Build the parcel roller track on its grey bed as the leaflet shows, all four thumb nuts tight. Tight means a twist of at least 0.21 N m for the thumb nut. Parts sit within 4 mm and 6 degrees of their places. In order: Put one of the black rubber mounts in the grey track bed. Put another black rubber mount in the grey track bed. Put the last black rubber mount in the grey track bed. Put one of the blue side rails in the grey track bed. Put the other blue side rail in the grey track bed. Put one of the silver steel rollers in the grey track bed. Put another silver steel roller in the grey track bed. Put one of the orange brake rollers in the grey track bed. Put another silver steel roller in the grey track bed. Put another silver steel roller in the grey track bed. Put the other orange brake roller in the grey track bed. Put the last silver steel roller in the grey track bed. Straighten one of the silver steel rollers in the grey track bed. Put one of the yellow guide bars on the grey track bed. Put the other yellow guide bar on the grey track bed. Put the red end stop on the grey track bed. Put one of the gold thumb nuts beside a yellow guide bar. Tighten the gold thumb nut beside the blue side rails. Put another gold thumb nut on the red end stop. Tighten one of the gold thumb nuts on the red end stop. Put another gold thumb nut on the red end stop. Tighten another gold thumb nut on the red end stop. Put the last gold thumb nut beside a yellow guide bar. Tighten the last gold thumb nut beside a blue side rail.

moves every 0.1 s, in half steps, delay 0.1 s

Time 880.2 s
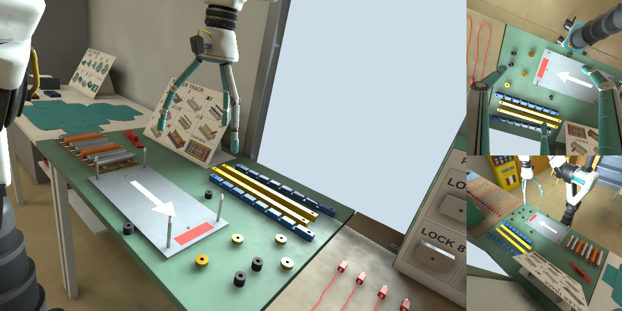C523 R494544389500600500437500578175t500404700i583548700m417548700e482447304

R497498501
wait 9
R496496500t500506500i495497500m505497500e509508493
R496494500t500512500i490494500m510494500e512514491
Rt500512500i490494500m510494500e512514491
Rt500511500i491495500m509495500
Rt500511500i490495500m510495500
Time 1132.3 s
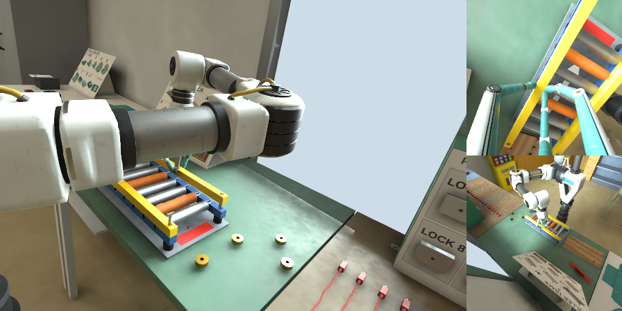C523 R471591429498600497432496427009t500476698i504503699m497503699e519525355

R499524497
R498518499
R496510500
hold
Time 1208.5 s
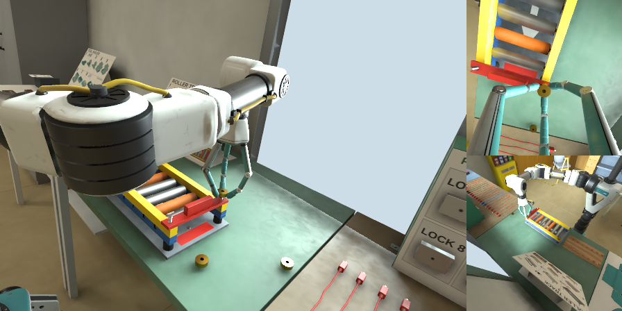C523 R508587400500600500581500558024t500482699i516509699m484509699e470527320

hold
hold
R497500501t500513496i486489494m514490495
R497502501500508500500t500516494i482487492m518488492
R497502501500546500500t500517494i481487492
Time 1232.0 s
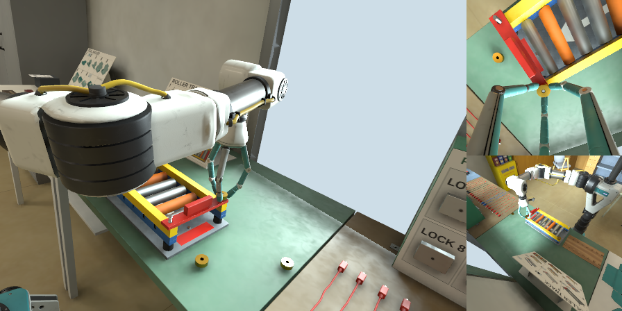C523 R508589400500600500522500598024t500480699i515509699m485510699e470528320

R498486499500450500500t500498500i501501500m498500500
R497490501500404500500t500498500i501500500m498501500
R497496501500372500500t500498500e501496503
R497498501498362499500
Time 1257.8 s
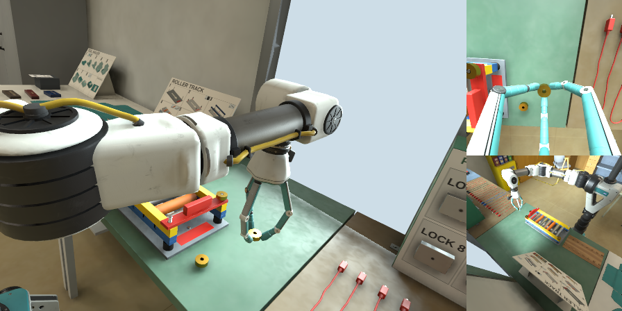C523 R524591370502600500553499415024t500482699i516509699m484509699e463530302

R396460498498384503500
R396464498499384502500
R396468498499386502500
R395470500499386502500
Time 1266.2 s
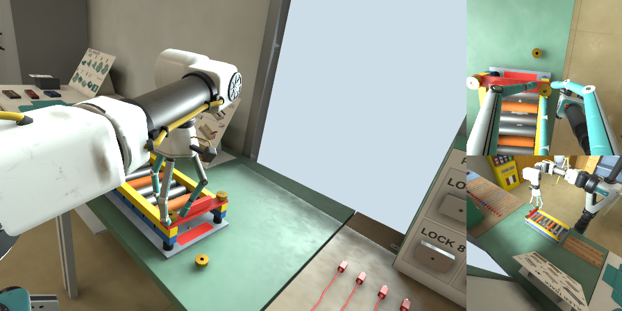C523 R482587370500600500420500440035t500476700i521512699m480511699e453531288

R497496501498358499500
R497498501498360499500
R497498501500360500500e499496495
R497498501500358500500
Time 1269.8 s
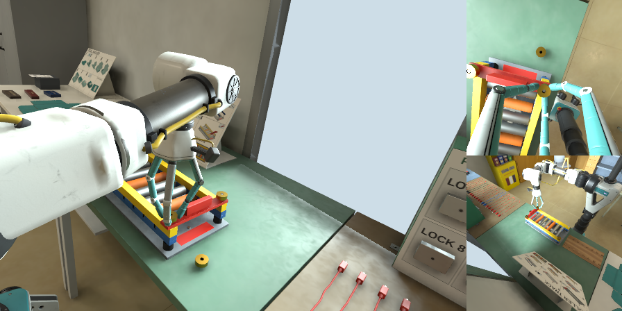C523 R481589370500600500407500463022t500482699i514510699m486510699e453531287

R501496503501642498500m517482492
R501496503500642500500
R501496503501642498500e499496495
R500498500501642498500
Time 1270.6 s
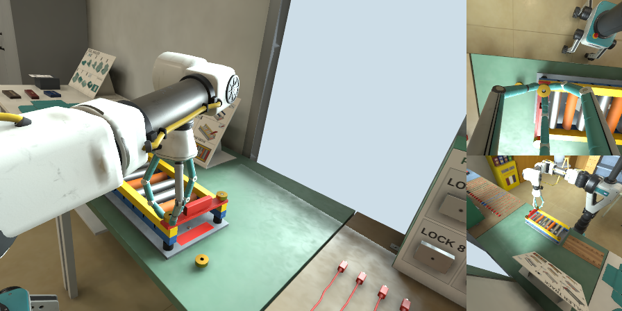C523 R481589370500600500480500598022t500481699i515509699m486509699e453531288

R498496499501548498500
hold
hold
hold
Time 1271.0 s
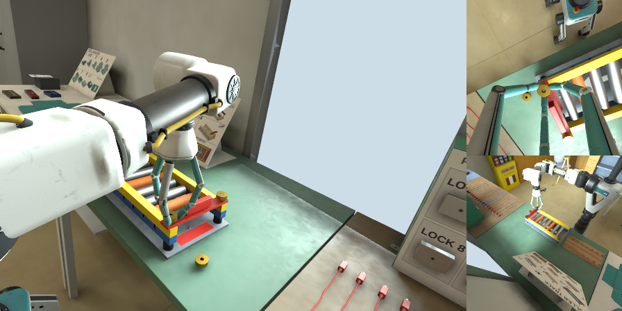C523 R481589370500600500511500599022t500481699i515509699m486509699e453531287

R498496499t500513496i487491495m512487494
R498494499t500504499i496497499m504495499
R498490499t500499500i501500500m499500500
R498488499500490500500t500499500i501500500m499500500
R498490499500450500500t500498500i501501500m498500500
R496494500500404500500t500498500i501501500m498501500
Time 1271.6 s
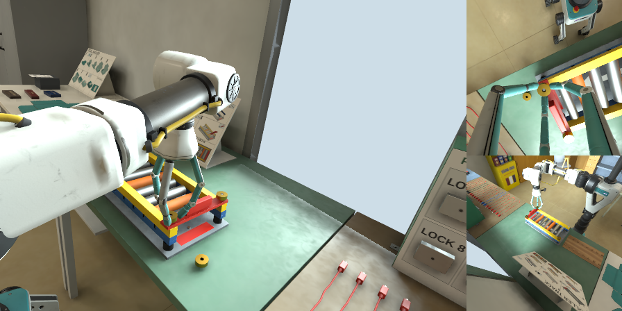C523 R482588370500600500507500600027t500479699i517510700m485510699e453531287

R496496500498372499500t500497500i502500500m498502500e499496497
R497498501498362499500t500499500i502499499
R497496501498360499500i501500499m498501500
R497498501500358500500i501501500m498500500
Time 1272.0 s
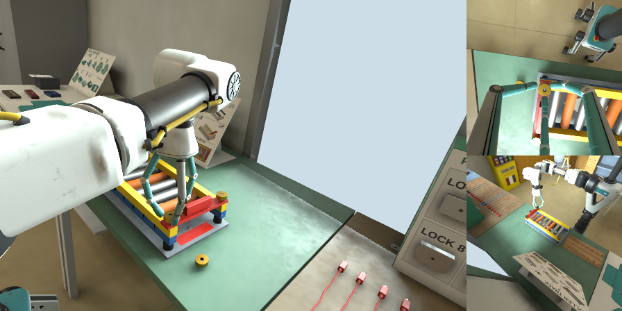C523 R482587370501600500437500578031t500476699i519511699m483512699e453530287

R497498501500358500500m498500500
R497496501500358500500
R496496500498358499500
R497496501498358499500t500499500m499500500
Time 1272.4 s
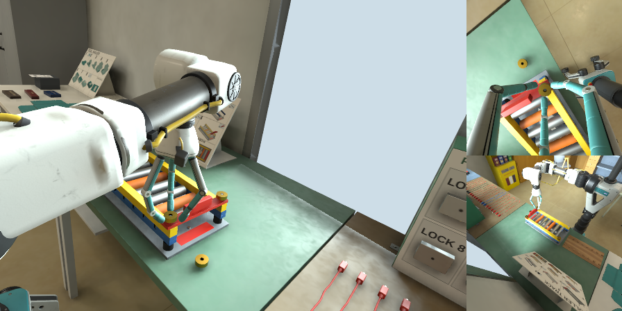C523 R482587370500600500400500501033t500477699i520512699m480512699e453531288

R497498501498358499500i501500500
R497498501500358500500e499496495
R497498501500358500500
R497496501500358500500
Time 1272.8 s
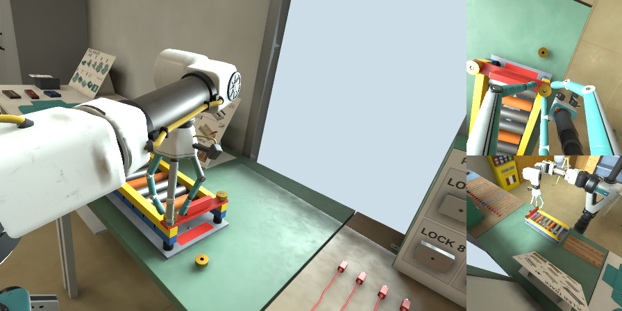C523 R482588370500600500435500424035t500476699i521512699m480512699e453530288

R496498500500358500500
R497498501500358500500
R497498501500358500500
R497496501500360500500
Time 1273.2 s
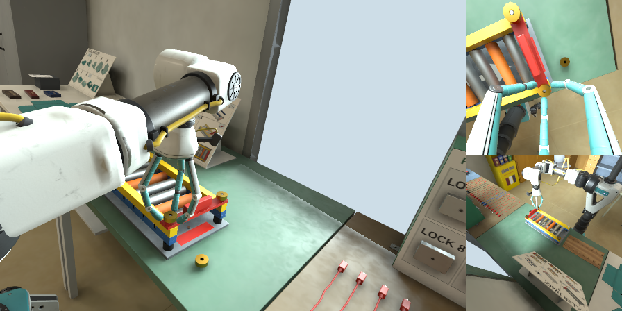C523 R482588370500600500517500402035t500476699i521512699m480512699e453531288

R497496501500360500500e499496495
R496496500500358500500
R496496500500358500500
R496498500500358500500
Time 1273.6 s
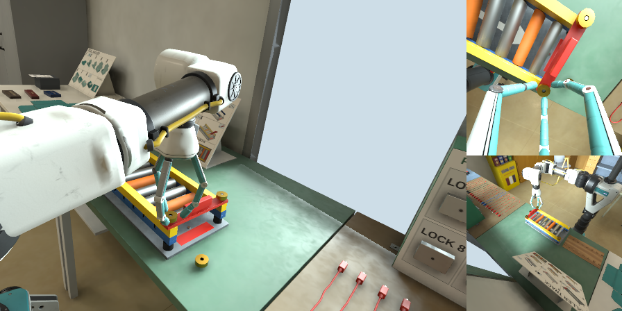C523 R482587370500600500587500450035t500476699i521512699m480512699e453530288

R497498501498358499500
R497498501498358499500
R497498501500358500500
R497498501500366500500t500503500i498499500m502499500
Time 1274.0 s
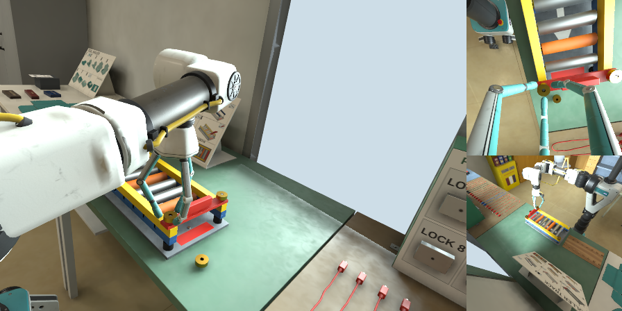C523 R482587370500600500594500535035t500476699i521512699m480512699e453531288

R497500501500406500500t500505500i496498500m504498500
R497504501t500505500i496498500m504498500
R497504501t500505500i496498500m504498500
R497504501500506500500t500500499i496498500m504498500
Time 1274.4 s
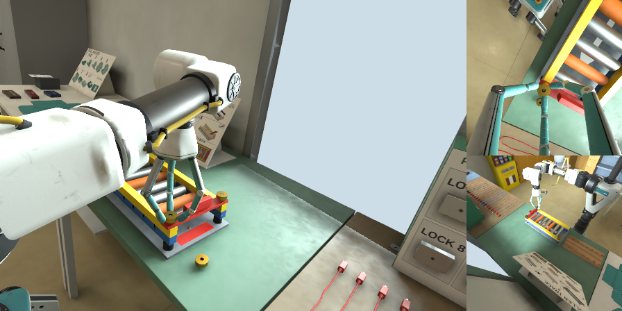C523 R482588370500600500564500577027t500480700i517510699m483510699e453531288

R497502501500548500500i501500500m504497500e499494495
R497500501500594500500t500507498i493496498m507496498
R497498501500628500500t500514497i486492495m513491495
R496498500501640498500t500512497i489494496m509492495
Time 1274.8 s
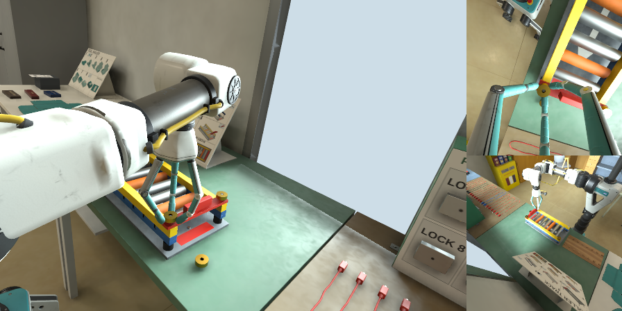C523 R482589370500600500587500550024t500480699i516509699m486510700e453530288

R497498501501642498500t500512497i488492496m511489495
R496496502501642498500t500513496i487491495m513488494
R496496502502642501500t500515496i485489494m515486493
R496496502502642501500t500516495i483488493m517485492
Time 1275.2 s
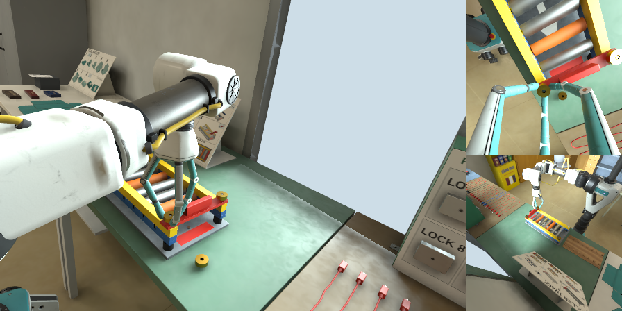C523 R482589370500600500594500465023t500481699i514509699m486510699e453531287

R496496502500642500500t500517494i483487492m519484491
R498496503501642498500m518484491e499496497
R498496503501640498500
R498496503501642498500
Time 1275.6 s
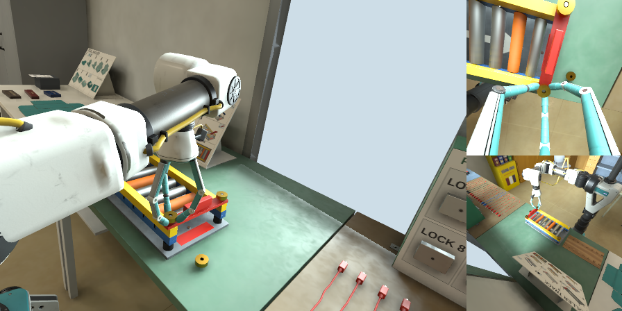C523 R482589370500600500533500406022t500482699i514510699m486510699e453531287

R498496503500642500500
R498496503500642500500
R498496503501642498500
R498496503501642498500t500515495i483486492m518482491
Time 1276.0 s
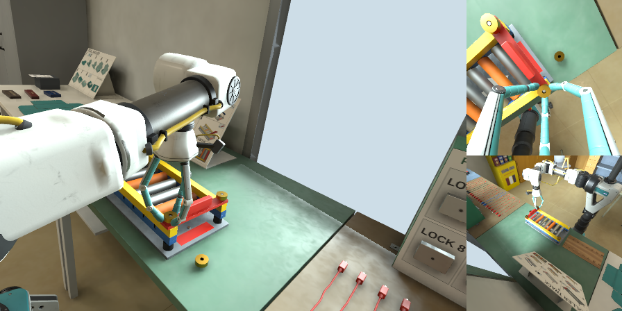C523 R481589370500600500449500414022t500482698i514510699m486511699e453531287

R499496502501642498500e497498493
R501496503500642500500
R501496503501642498500
R501496503501642498500
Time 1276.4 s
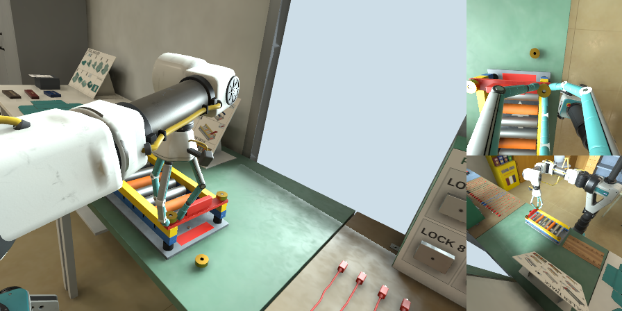C523 R481589370500600500401500484022t500482699i514510699m486510699e453531287

R501496503501642498500
R501496503500642500500
R500496500500642500500m516481491e499496495
R500496500501642498500
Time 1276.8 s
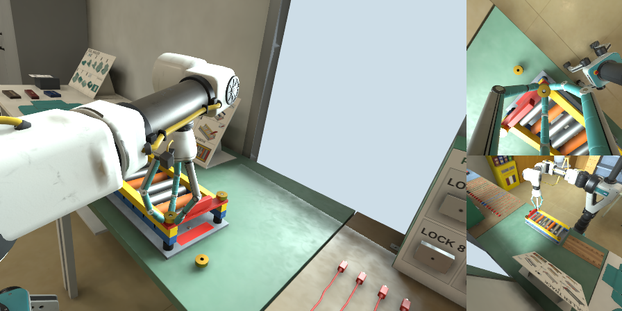C523 R481589370500600500424500565022t500482699i515509699m487510699e453531288

R500496500501642498500
R500496500501634498500
R500496500500594500500
R498496499500548500500
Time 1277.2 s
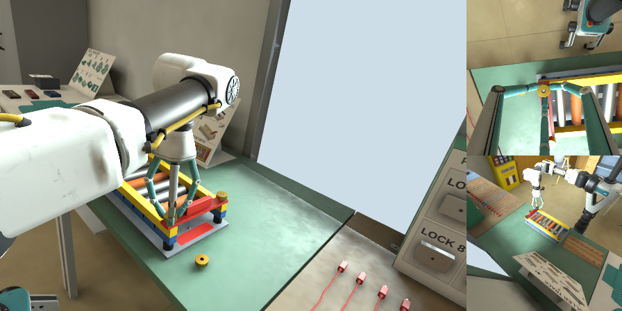C523 R481589370500600500498500600022t500481699i515509699m486509699e453531288

hold
Ri484487493m516482492
R498496499
Rt500513497i488490495m512487494
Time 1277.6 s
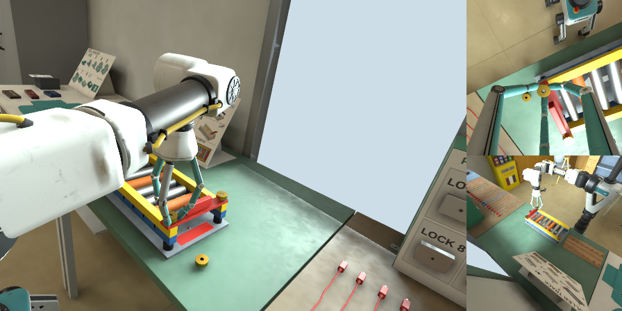C523 R481589370500600500511500599023t500480699i515509699m486509699e453531287

R498494499t500504499i496497498m504495498
R498492499t500499500i500501500m499500500
R498490499t500499500i501501500m499501500
R498486499500492500500t500498500i501500500m498500500
R497488501500450500500t500498500i501500500m498501500
R497492501500404500500i501500500
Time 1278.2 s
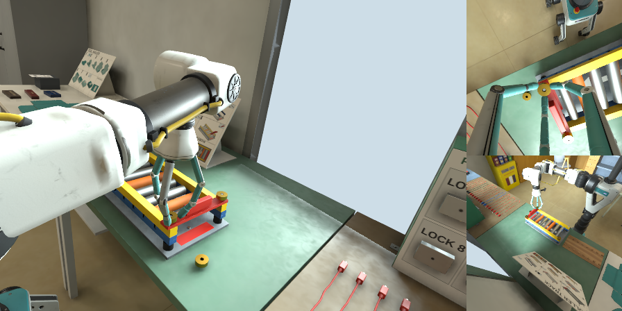C523 R482588370500600500502500600028t500478699i517511699m484510699e453530288

R496496500500372500500t500500499
R496498500500362500500t500501500
R496498500498360499500t500501500i500499499e499496495
R497498501498358499500t500500501i501501500m498501500
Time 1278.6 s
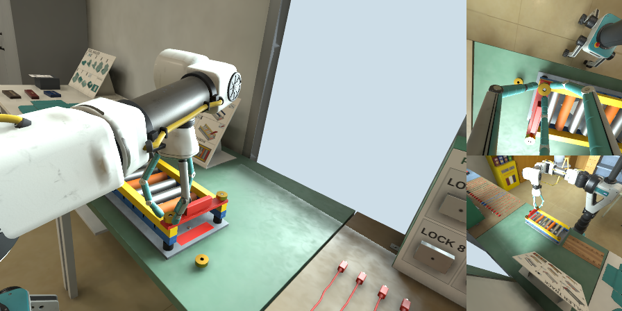C523 R482588370500600500429500570030t500478699i518511699m483511699e453531288

R497496501500358500500t500499500
R497498501500358500500m498501500
R497498501500358500500t500499500i501500500
R497496501500358500500i501500500m499500500
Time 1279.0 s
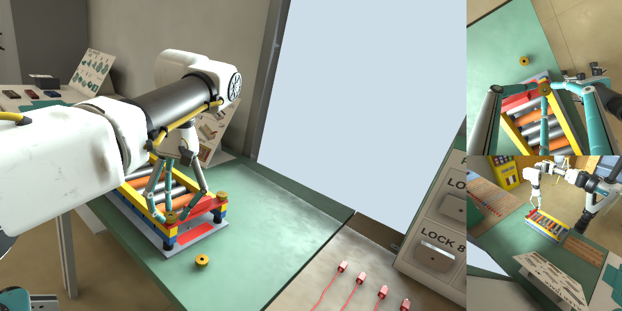C523 R482588370500600500401500490033t500477699i519512699m481512699e453531288

R497496501500358500500m499500500
R497498501500358500500t500499500
R497498501501358498500e497498493
R497496501501358498500
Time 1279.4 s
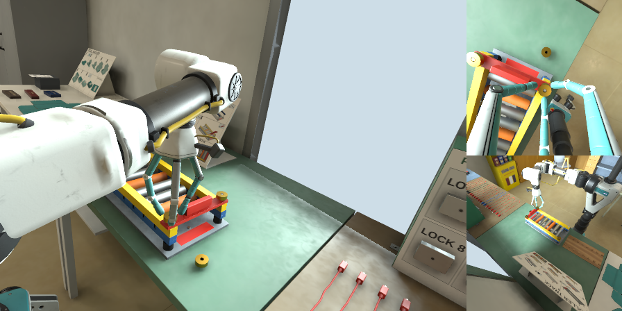C523 R482588370500600500444500417034t500476699i520512699m480512699e454531288

R496496500501360498500
R496498500498360499500
R497498501498358499500
R497498501498358499500
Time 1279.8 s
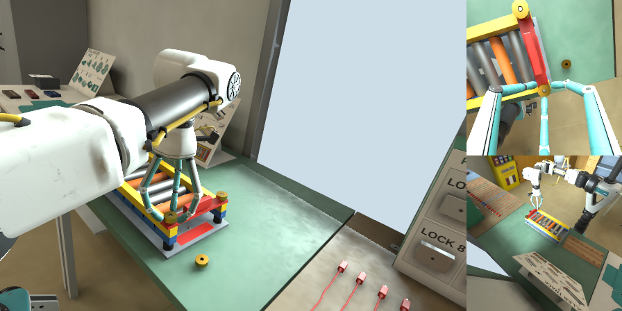C523 R482588370500600500528500404034t500476699i520512699m480512699e453531288

R497496501500358500500e499496495
R496496500500358500500
R497496501500358500500
R497498501500358500500
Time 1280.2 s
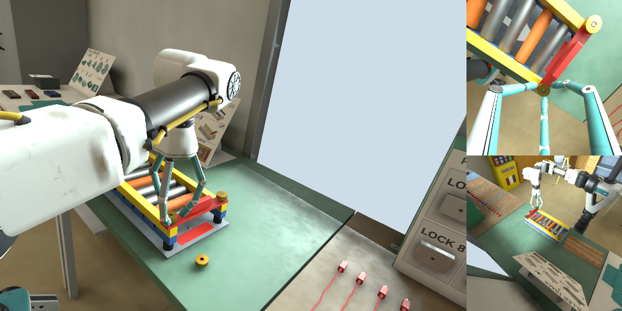C523 R482587370500600500592500460034t500476699i520512699m480512699e453530287

R497498501500358500500
R497498501498358499500
R497498501498358499500
R497498501498366499500t500502500i498499500m502499500
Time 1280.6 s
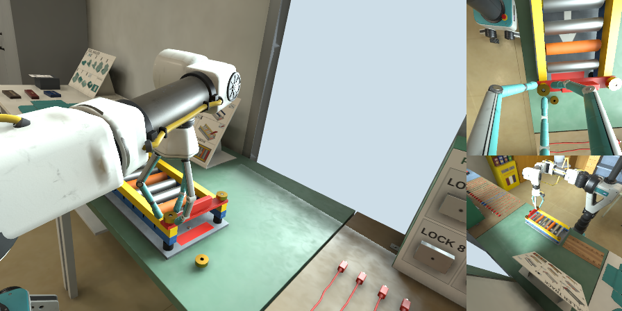C523 R482588370501600500589499545034t500476699i520511699m480512699e453531288

R497502501500408500500t500504500i496498500m504497500
R496506500500454500500t500504500
R496506500t500504500i496498500m504497500
R497504501500506500500t500499500i501500500m504498500
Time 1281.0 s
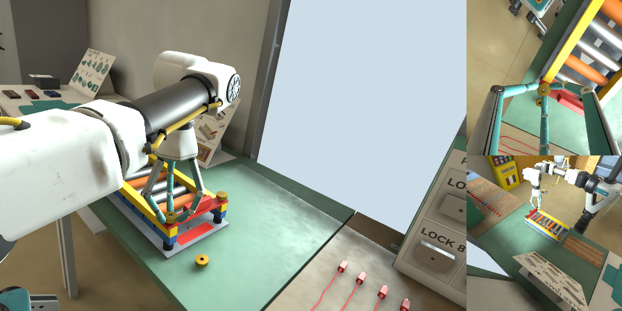C523 R481589370500600500564499577027t500480699i517510699m484509699e453531287

R497502501500548500500t500501500i500499500m501500500e499494495
R497500501500594500500t500507498i492495497m507496497
R497496501500628500500t500512497i485491495m513492495
R497496501500638500500t500510497i488493496m511491496
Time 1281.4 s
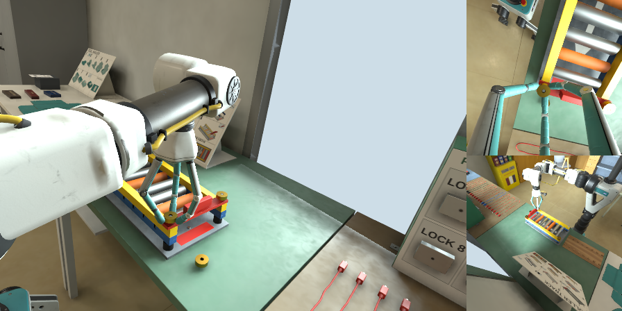C523 R482589370500600500592500540024t500480699i515509699m486510699e453531287

R497496501500642500500t500511497i487492496m513490495
R496496502501642498500t500513496i486491495m515489494
R496496502501642498500t500511497i488493496m513490495
R496496502500642500500t500513496i486492495m514488494
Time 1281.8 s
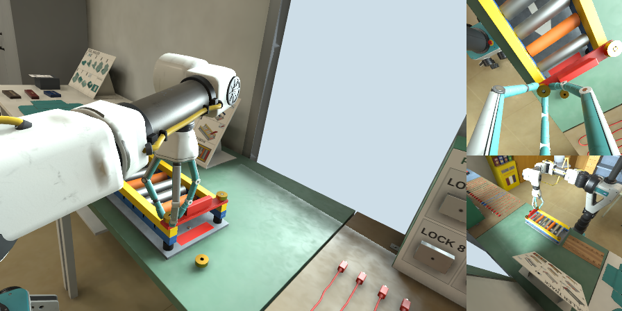C523 R482589370501600500590499456023t500481699i514509699m486510699e453531287

R496496502502642501500t500514496i484490494m517487493
R496496502502642501500t500516495i482488493m519485492e497498493
R498496503501642498500
R498496503501642498500
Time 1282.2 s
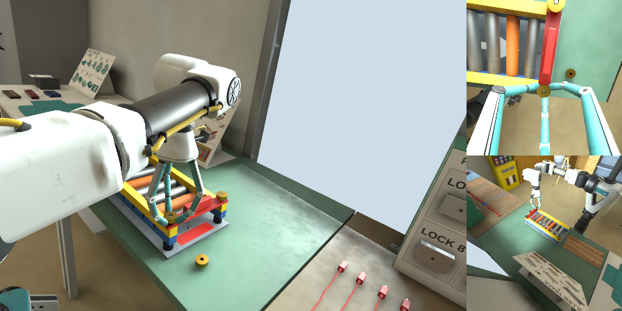C523 R481589370500600500523500403022t500481699i514509699m486510699e453531287

R498496503501642498500
R498496503501642498500
R498496503500642500500
R500496504500642500500e499498495
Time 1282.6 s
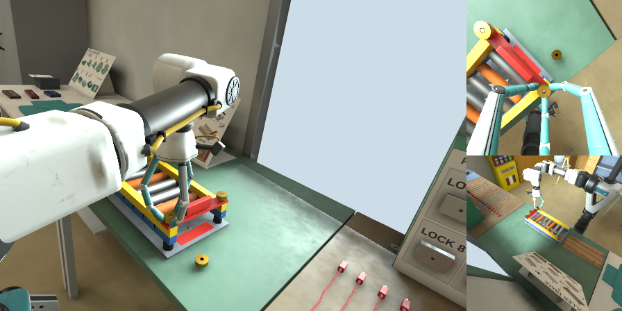C523 R481589370500600500440500420022t500482699i514510699m486510699e453531287

R500496504501642498500
R501496503501642498500
R501496503501642498500
R501496503501642498500i482487492m517484492
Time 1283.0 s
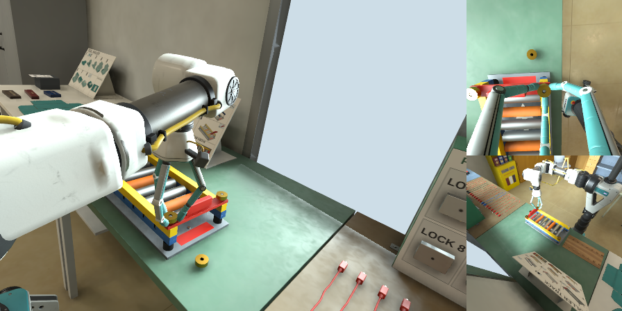C523 R481589370500600500400500495022t500482699i515510699m486511699e453531287

R501496503501642498500
R499496502501642498500
R500496500500642500500e497496493
R500496500500642500500
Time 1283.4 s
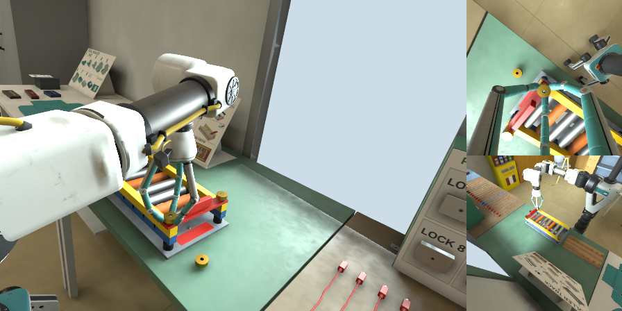C523 R481589370500600500432500573022t500482699i515509699m487510699e453531287

R500496500500642500500
R500498500501634498500
R500498500501594498500m515483492
R498498499500548500500
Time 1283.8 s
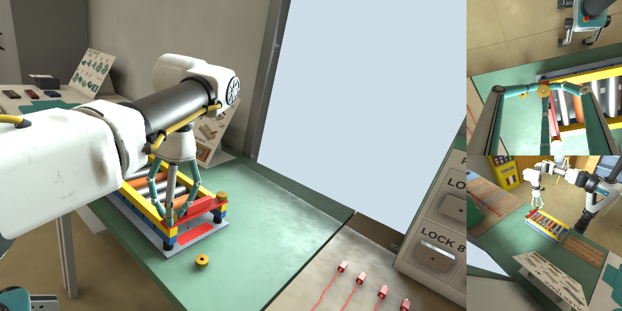C523 R482589370501600500504500600022t500481699i515509699m487510699e453531287

hold
hold
hold
R498494499t500512496i486491494m512488494
Rt500504499i495497499m504496499
